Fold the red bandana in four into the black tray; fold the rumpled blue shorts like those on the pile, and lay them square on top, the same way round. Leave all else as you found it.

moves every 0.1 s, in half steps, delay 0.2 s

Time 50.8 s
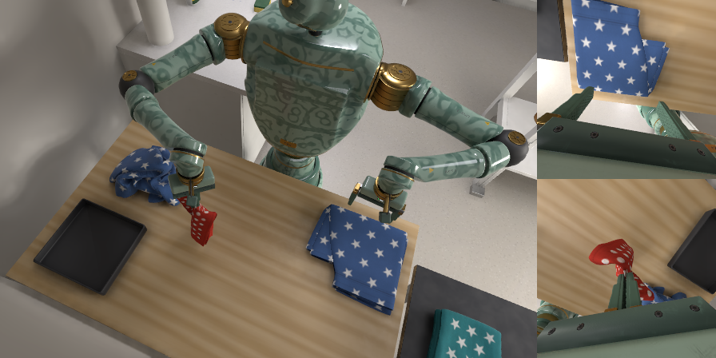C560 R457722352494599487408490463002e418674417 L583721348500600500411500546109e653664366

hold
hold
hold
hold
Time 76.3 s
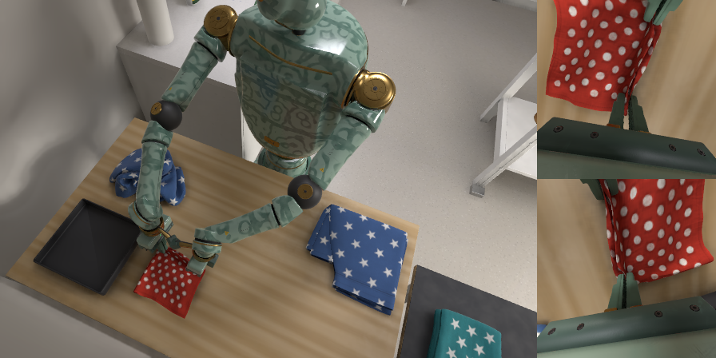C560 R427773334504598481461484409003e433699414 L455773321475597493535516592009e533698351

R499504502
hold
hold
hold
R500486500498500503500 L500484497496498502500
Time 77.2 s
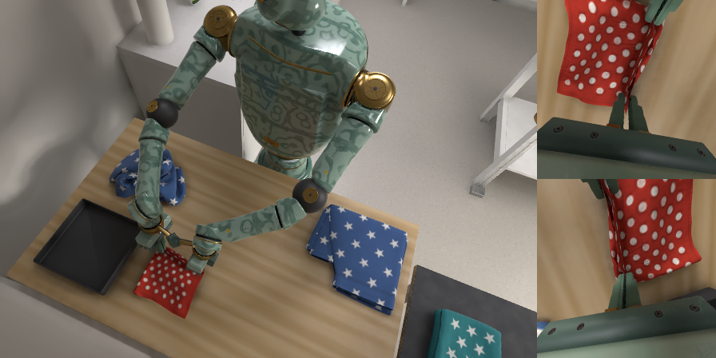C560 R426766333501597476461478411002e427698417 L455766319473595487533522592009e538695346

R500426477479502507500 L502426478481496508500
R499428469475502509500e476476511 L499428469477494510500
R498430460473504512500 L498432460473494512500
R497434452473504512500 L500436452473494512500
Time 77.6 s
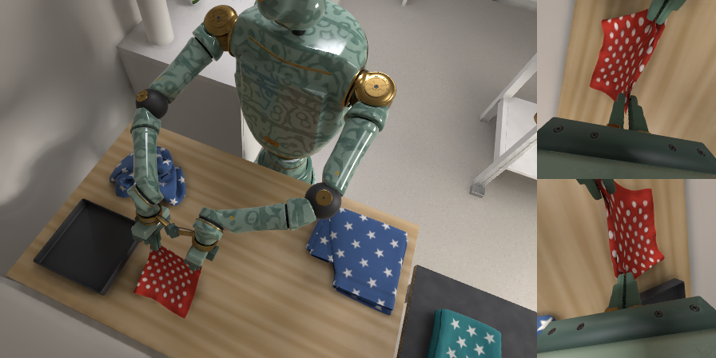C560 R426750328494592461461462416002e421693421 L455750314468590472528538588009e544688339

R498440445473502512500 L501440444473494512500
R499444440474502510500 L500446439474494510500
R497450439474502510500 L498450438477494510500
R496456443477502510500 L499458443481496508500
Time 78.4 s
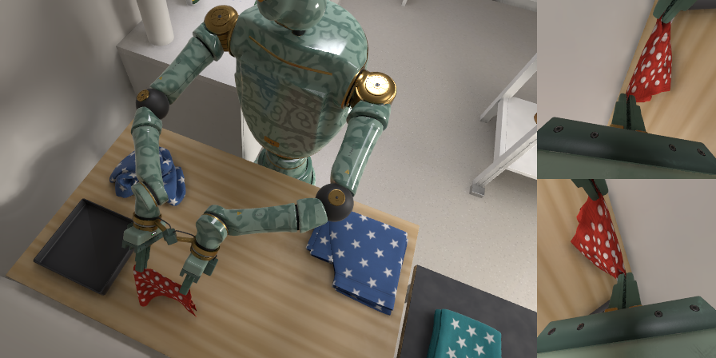C560 R425729305481572433466432436002e426688413 L454729291460571442514567572003e547682336

hold
R499498502499500502500
R499500502
hold
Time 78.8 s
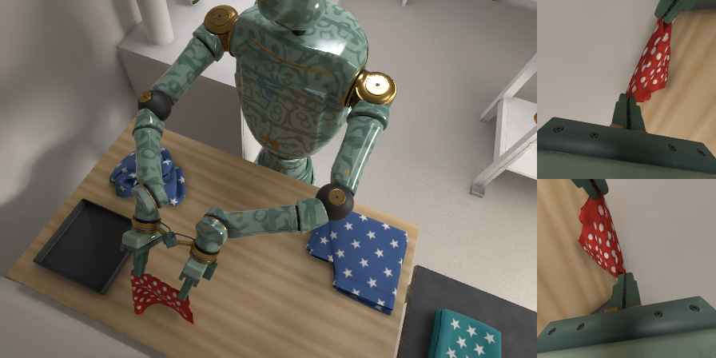C560 R425728303480570432466430437002e427688413 L454728289459569440514569571003e547681336

hold
hold
hold
hold
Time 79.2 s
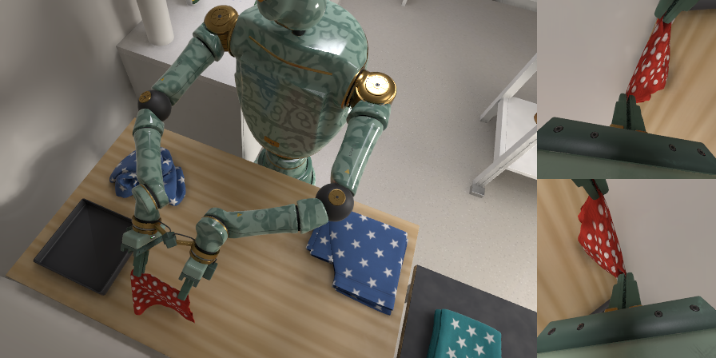C560 R425728303480570432466430437002e427688413 L454728289459569440514569571003e547681336

hold
hold
hold
hold
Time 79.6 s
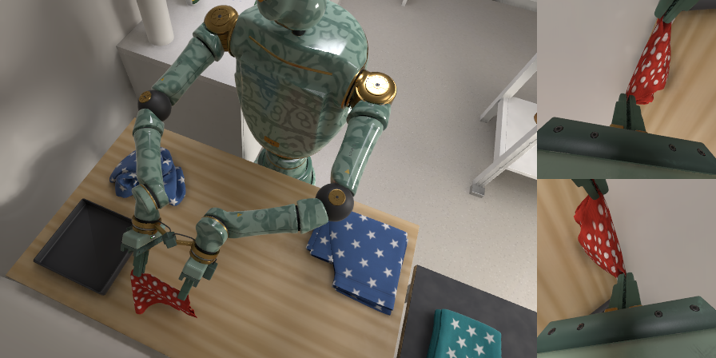C560 R425728303480570432466430437002e427688413 L454728289459569440514569571003e547681336

hold
hold
hold
hold
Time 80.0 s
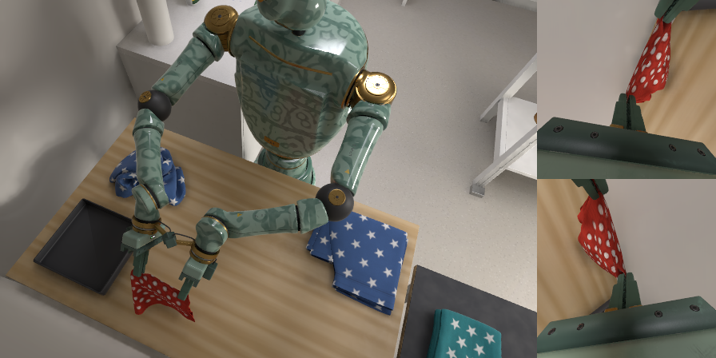C560 R425728303480570432466430437002e427688413 L454728289459569441514569571003e547681336

hold
hold
hold
L502498501
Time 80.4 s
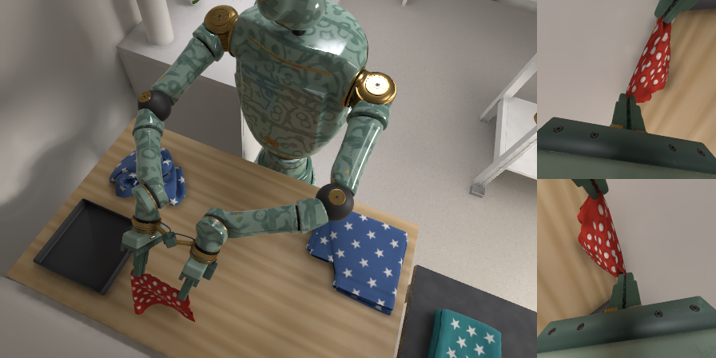C560 R425728303480570432466430437002e427688413 L454728289459569441514569571003e547681336

hold
hold
R500492500 L502492501
R499484502501500498500 L502484501503500500500
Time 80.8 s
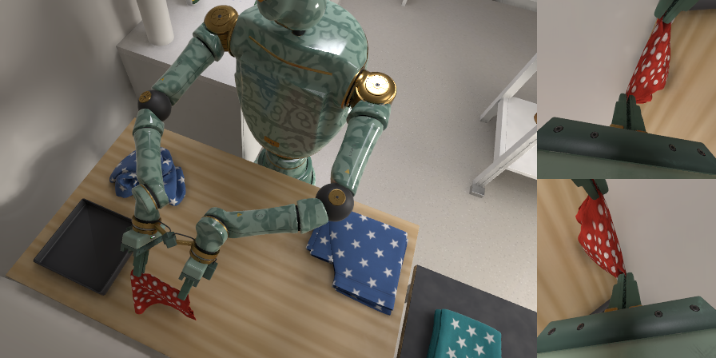C560 R425728303480570432466430437002e427688413 L454728289459569440514569571003e548681336

R499476502504500498500 L500478500504500498500
R499474502 L500474500504500498500
R499472502504500498500 L502470501504500498500
R499472504506500499500 L502472501e501478496
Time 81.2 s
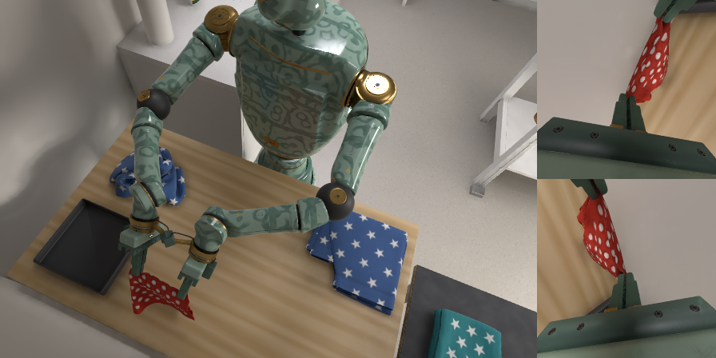C560 R425724303481572433466431436002e427685412 L454724289460571442514567573003e547679335

R500478503 L503478500501500498500
R499486502 L503486500501500498500
R497492500501500498500
L500496500500500500500
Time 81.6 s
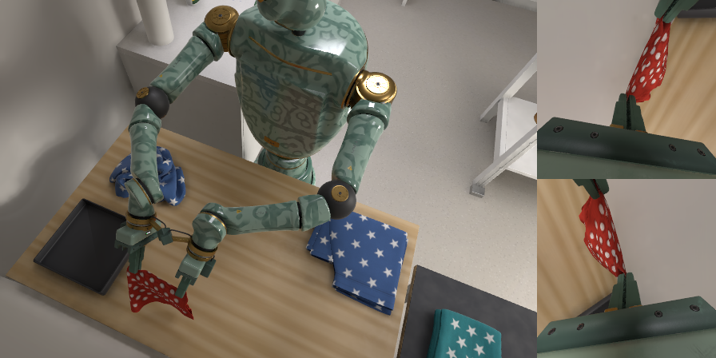C560 R425720303482574435465433434002e427683411 L454719290460573444515566574003e547676335

hold
L503498500500500500500
hold
hold
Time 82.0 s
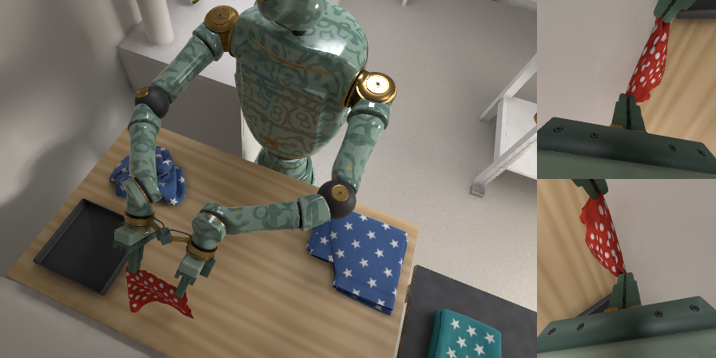C560 R425719303483574435465434434002e427683411 L454719289460573444516565574003e547676335

hold
hold
hold
hold
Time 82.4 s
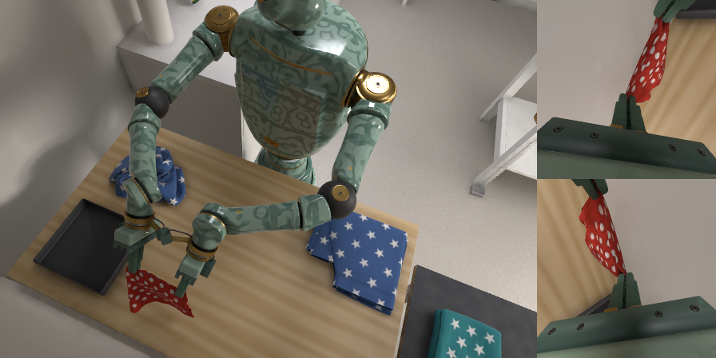C560 R425719303483574435465434434002e427683411 L454719289460573444516565574003e547676334

hold
hold
hold
hold
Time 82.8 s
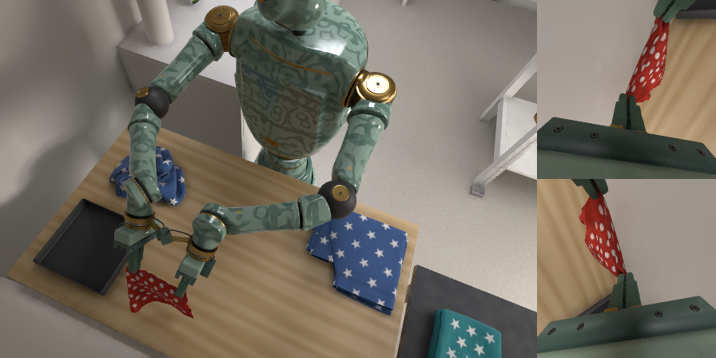C560 R425719303483574435465434434002e427683411 L454719289460573444516565574003e547676334

hold
hold
R498514509502500501500 L501514506501500498500
R498530516506500499500 L500528513505500497500
R497546523510500497500 L500544523508502496500
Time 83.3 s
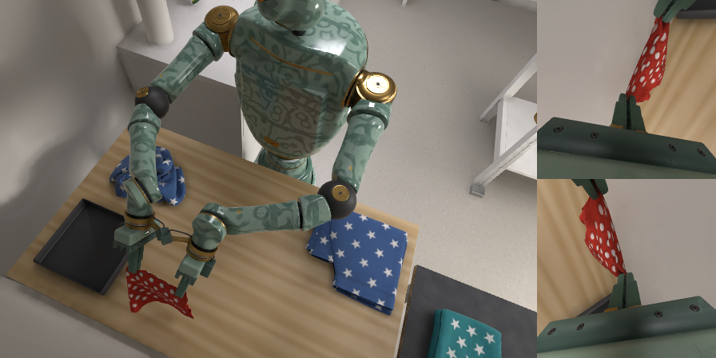C560 R425720304483574435465434433002e427683411 L454720290460573445516565574003e547676335

R496552530511500496500 L502552530511502496500
R499556537512500494500 L503556535512502494500
R501554541514498496500 L503554538512502494500
R501554544514498496500e487514520 L503552541512502494500
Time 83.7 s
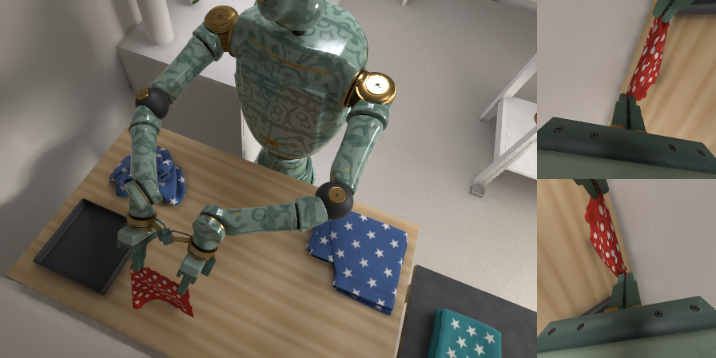C560 R424731310485579441463440429002e425687414 L454730296462578451519558579003e546681336

R501550544514500496500 L505550542512502494500
R500550546511500496500 L505548545511502496500
R501550547511498496500 L507550546511502496500
R503550548514498496500 L504548547512502494500
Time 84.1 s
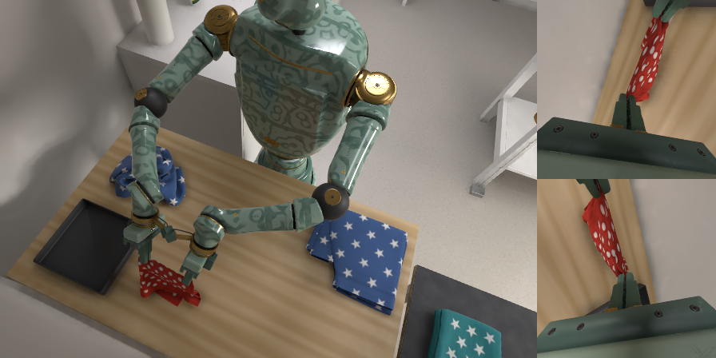C560 R425740317488585448462448424002e422691419 L454740303464583458522552583003e546685338

R503550548514500496500 L504550547512502494500
R503550548511500496500 L507548546512502494500
R503548548511498496500 L507548549512504494500
R502548550514498496500 L506546548511504496500
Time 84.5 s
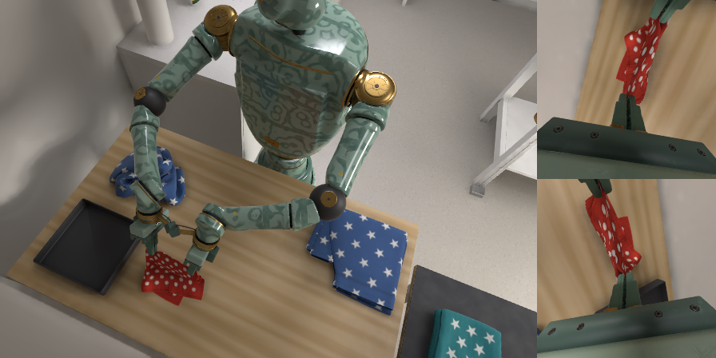C560 R425751327492589455461456419002e420695424 L455751313466588466525543586003e545690340

R502548550514500496500 L506548548512502494500e495518509
R504548549514500496500 L507548546512502494500e493516509
R504546547515498494500 L508548545512502494500
R504542544514498496500 L508542542512502494500
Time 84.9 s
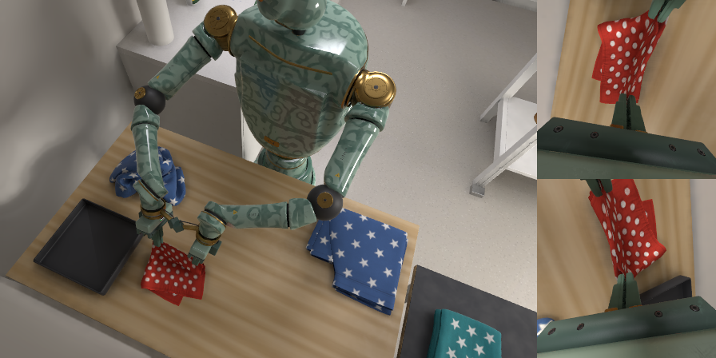C560 R426761337495593463461464415002e418699429 L456761323468591475529535589003e544694342

R503538538511500496500 L506538538512504494500
R502530530510500497500 L506530528509502495500
R501522521507500498500 L505520519507500498500
R500512513504500498500 L504510511
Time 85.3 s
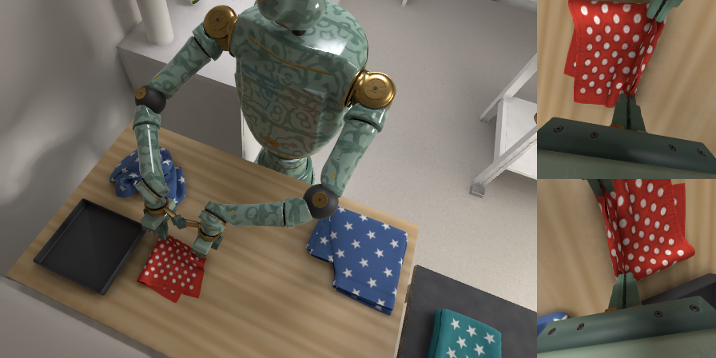C560 R427769345499596471460473412002e418702431 L457769332471594483532526591003e542698345

hold
L503504502
R499502502502500501500
hold
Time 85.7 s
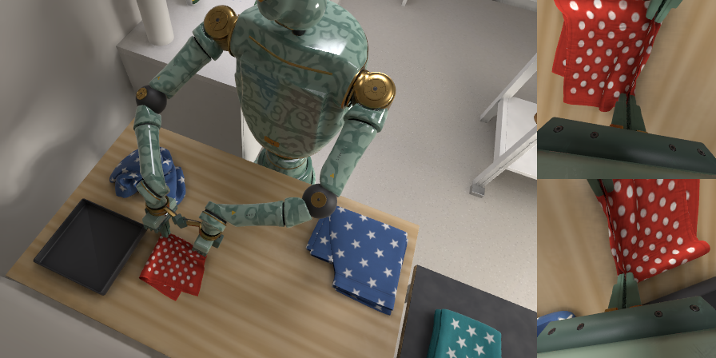C560 R427771347501596473460476412002e418702432 L457771333471595485532524592004e542699345

R499502504502500501518 L503502500500500497516
R501500508 L503502505
R506498512500500500529 L506500512500500500537
R509496517 L508494519
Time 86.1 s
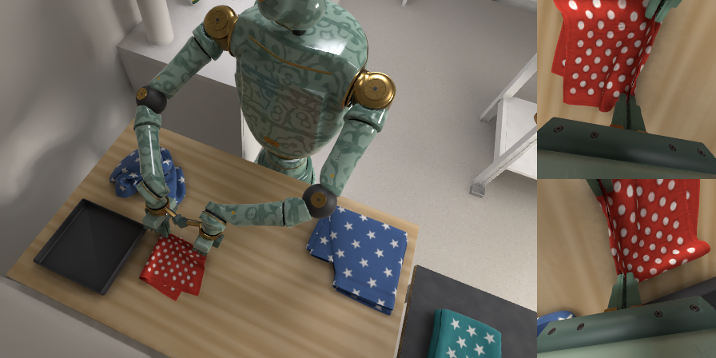C560 R427771348500596474460476411020e417702432 L457771333472595485532524592020e542699345

R509492520500500500504 L509490520500500500504
R506482515 L506480512
R503470505 L503470505
R500458500501508498500 L508462506
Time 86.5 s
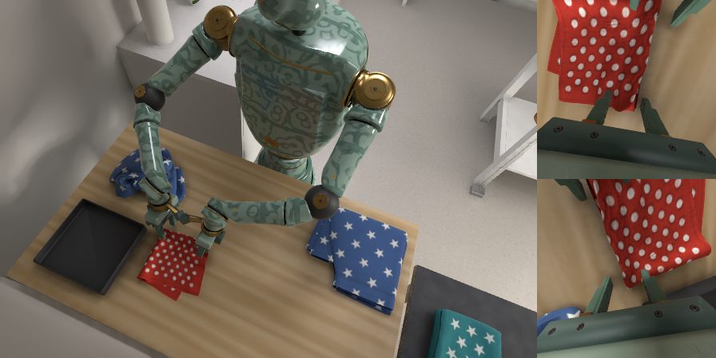C560 R429770351500596474460476411050e415702435 L459770337472595485532524592050e544698343

R498450499501518498500 L518454506
R497442495501524496500 L537440509
R496440492501530496500 L557430509501498498503
R497456490501530496500 L567434509505490497500
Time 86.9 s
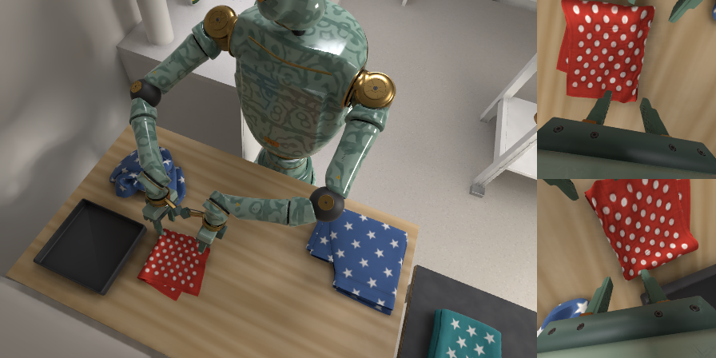C560 R428761351499597474453477415050e413697435 L462761338472595485532524592050e550694339

R497476490499530494500 L571444510511480493504
R496488492499532494500 L575452511512476491500
R493492492498532493500e500490490 L579454509510476490507
R496494492498534493500 L588456508512476491500
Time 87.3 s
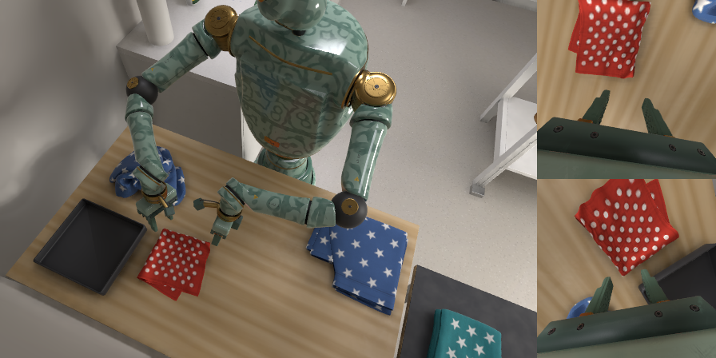C560 R428753349497597475433479429050e413694433 L476747340476596487523519595057e562686332

R496496492498536493500 L595456509511476493507
R496496489498534493500 L598458508511476493500
R494494488498534493500 L598460508510476490507
R496496489498534493500 L596464507510476490500
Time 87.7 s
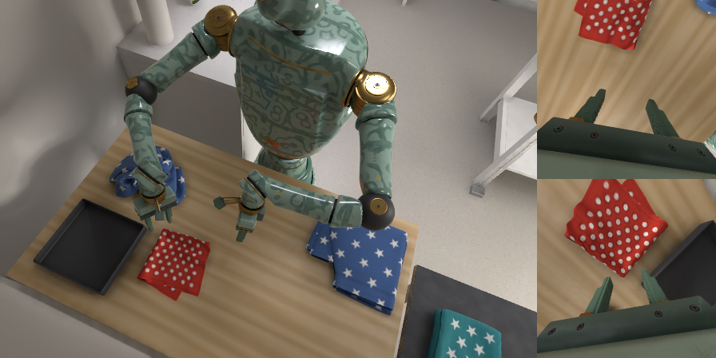C560 R426752347495597474414483451050e413693431 L498736342483598490505511599071e577677329

R496496489498534493500 L593468505512476491506
R494496488498534493500 L589472504511472493500
R494496485498534493500 L584474503509470492506
R494496485498534493500 L580476502506468492500
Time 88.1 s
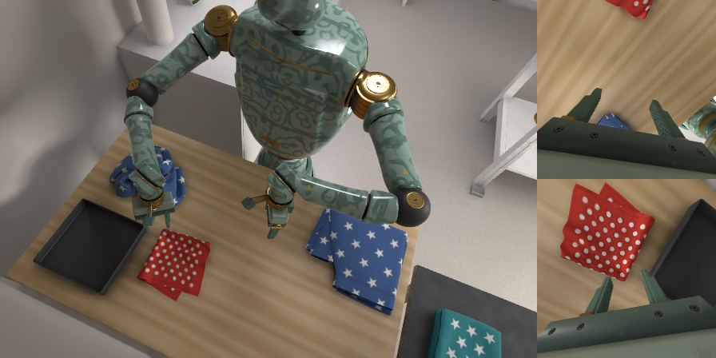C560 R425751344494596474405486472050e415693429 L516730343489599495489504599084e594670330

R494498485498536493500 L577478500505466494506
R495498483498536493500 L575480498505466494500
R494496482498534493500 L575482498505466494507
R492496481496534492500 L577482497504466495500
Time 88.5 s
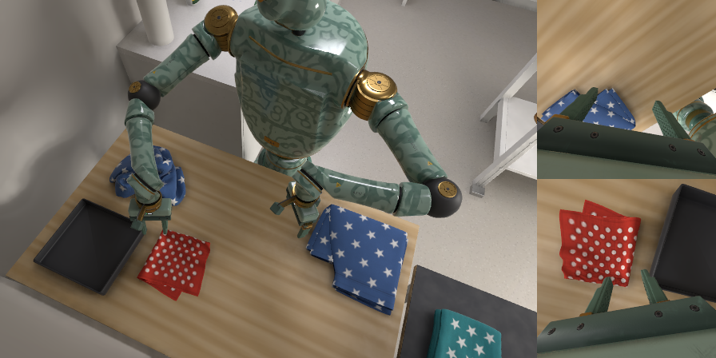C560 R424751341492597475400491499050e417692425 L533725343494600497466501594096e610666335

R494498482496534492503 L574484497504466495505
R494498485497532495500 L565488498504468495500
R494498485498528496500 L555492498504472495500
R494498488500520497500 L541494497504480495500
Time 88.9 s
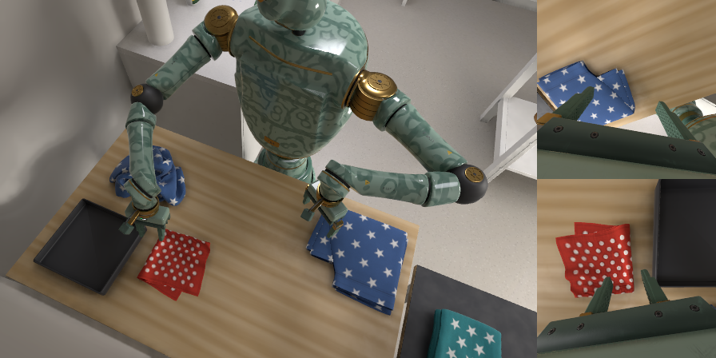C560 R422750337491597475403498525053e420692421 L548721342497600498443500583108e624664343

R498500493500512497500 L528496497502486497500
R497500498498506499500 L514498498
L504500501
hold
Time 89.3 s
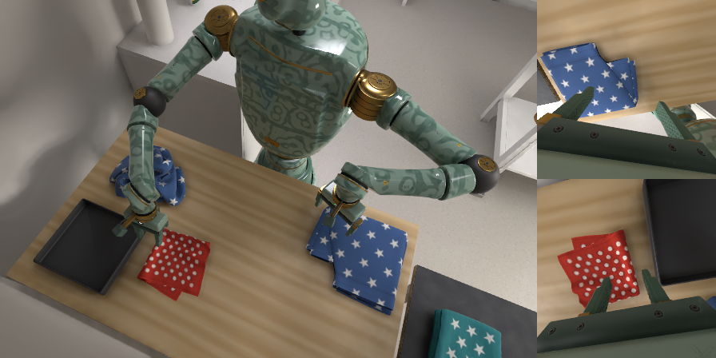C560 R421750334490597476407500538053e421691419 L557720341500600500432500574108e629664348

R502500501500500500500
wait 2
R499498502
R496498505 B500500502
R492498507500502500500 B500500504
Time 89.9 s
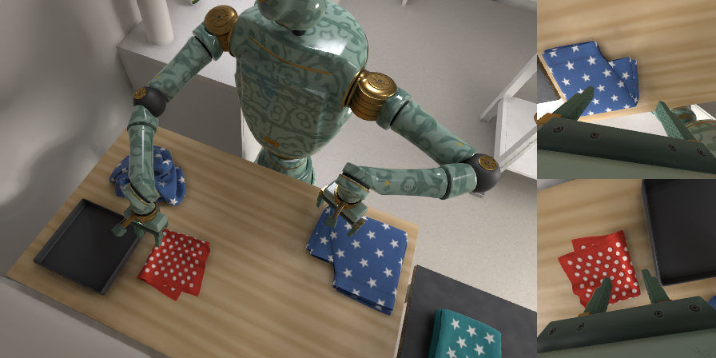C560 R421750334490597476408500538053e421691419 L557720341500600500433500574108e629664348

R491500508 B500500505
R490500513500504500500 B500500506
R489500514 B500500508
R485498516500504500500 B500500510
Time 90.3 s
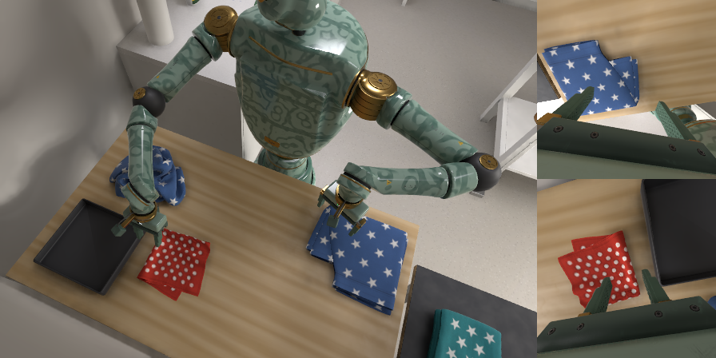C560 R421750334490597476408500538053e420692420 L558720342500600500432500573108e631664349

R482498516500504500500 B500500511
R481498518500504500500 B500500512
R480500522500506500500 B500500513
R477500525500506500500 B500500514
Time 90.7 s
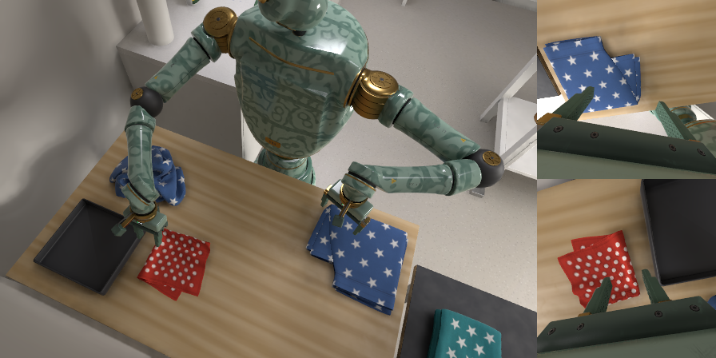C560 R421750334490597476408500538053e418692419 L561720342500600500430500571108e634664352

R475500526500506500500 B500500516
R473498527500506500500 B500501517
R472498529500508500500 B500501518
R471500530500508500500 B500500518
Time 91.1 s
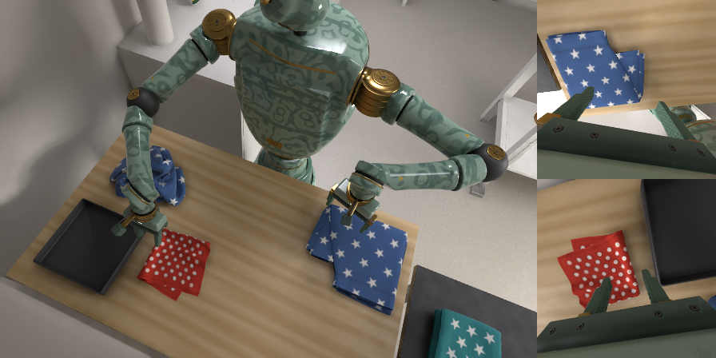C560 R421750334490597476408500538053e416692419 L566720344500600500426500568108e638664357

R468500534500508500500 B500500520
R466500534500508500500 B500500521
R466500534501508498500e476490530 B500500521
R466500537501508498500 B500500522
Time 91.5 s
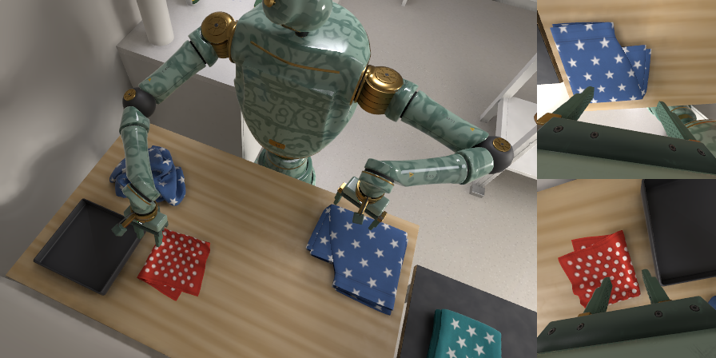C560 R421750334490596475408500538053e412692419 L573720346500600500422500563108e644664363

R465498538500510500500 B500500523
R463500537500510500500 B500500523
R463500537500510500500 B500500523
R462500539500510500500 B500501524
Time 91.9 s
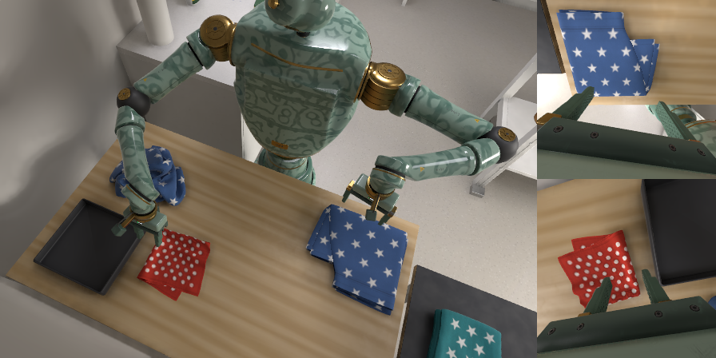C560 R421750335490597476408500538053e409690418 L579720349500600500418500558108e650664371

R461498540500510500500 B500501525
R461498540502510501500 B500500525
R461500540502508501500 B500500524
R459500539500510500500 B500500524
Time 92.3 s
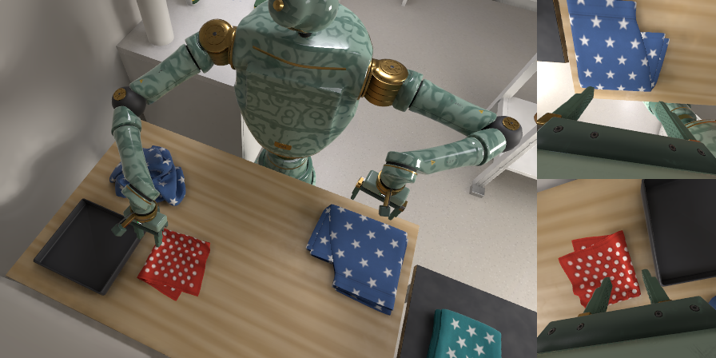C560 R421750334490596476408500539053e406689416 L587720352500600500414500552108e655664380

R461500540500510500500 B500500525
R462500541500510500500 B500500525
R462500539500510500500 B500501524
R463498537501510498500 B500501524
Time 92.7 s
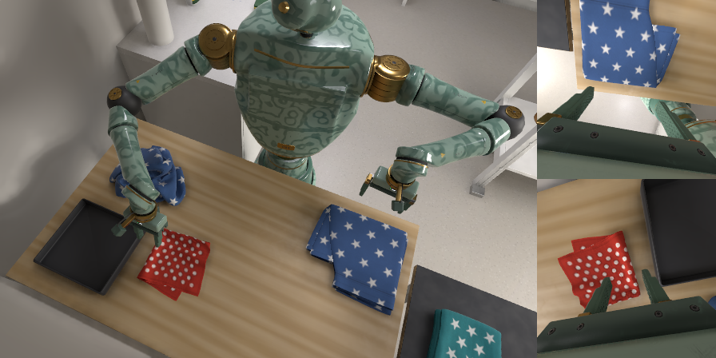C560 R421750334490596476408500538053e404687416 L594720357500600500411500545108e660664389

R463500537501508498500 B500500524
R463500537500508500500 B500500523
R463500537500510500500 B500500522
R464500536500510500500 B500500522
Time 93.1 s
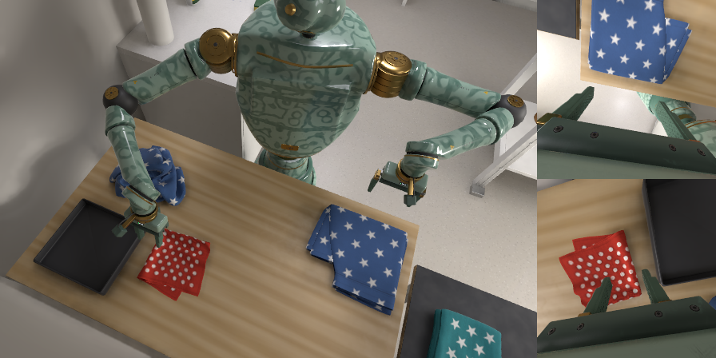C560 R422750334490597476407500538053e402685414 L602720362500600500407500538108e665664399

R468498534500508500500 B500500521
R467498532500508500500 B500500520
R468500531500508500500 B500500519
R471500530500506500500 B500500518
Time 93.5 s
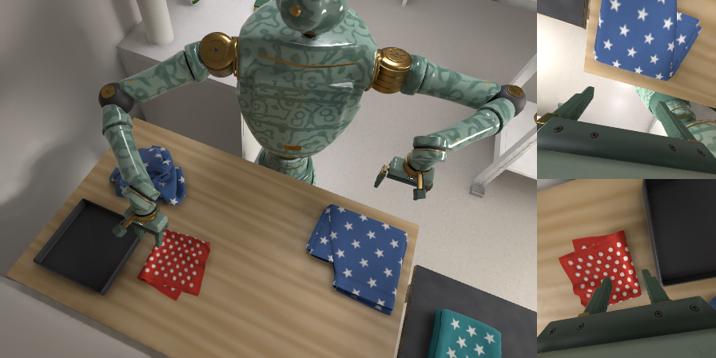C560 R422750334490596476408500538053e401682413 L607720366500600500405500532108e668664407

R473500527500506500500 B500500517
R475500526502506501500 B500501516
R476500524502506501500 B500501515
R480498522500506500500 B500500514
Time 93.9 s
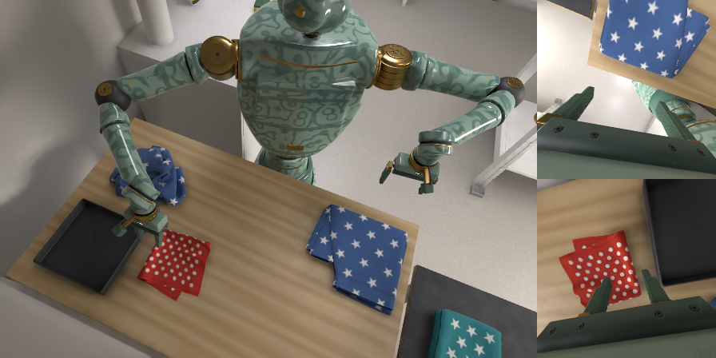C560 R421750334490596476407500538053e401679412 L611720370500600500404500527108e670664414

R480498519500506500500 B499500512
R481500518500504500500 B499500511
R485500516501504498500 B500500510
R487500513 B501500509
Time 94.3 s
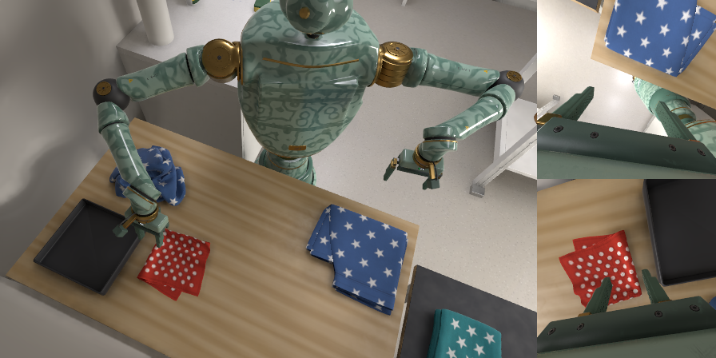C560 R422750334490596476407500538053e400677411 L615720374500600500403500523108e671664420

R487500510500502500500 B500500507
R491498508 B500500505
R494498508500502500500 B500500504
R496500505500502500500 B500500503
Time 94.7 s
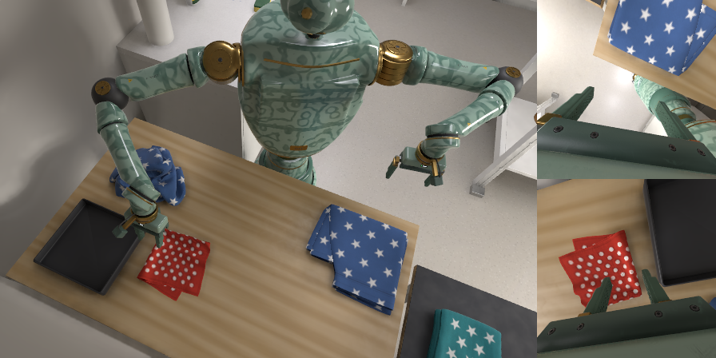C560 R422750334490597476407500538053e400675411 L617720375500600500402500521108e672664423

R499500502
hold
hold
R496510492500496500500
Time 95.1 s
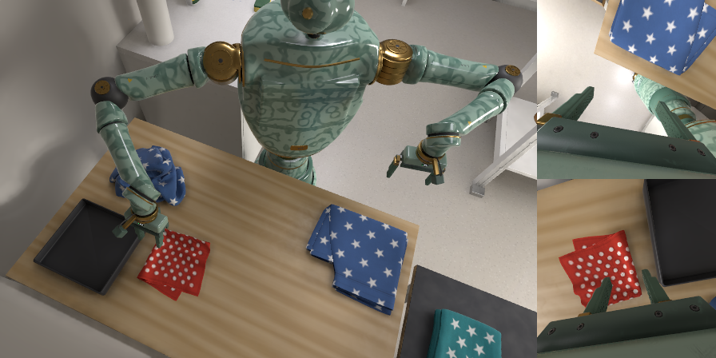C560 R422750334490597476407500538053e400675410 L617720376500600500402500520108e672664423

R492522484500492503500
R492536478502490504500
R492546478500490503500
R494552482500490503500
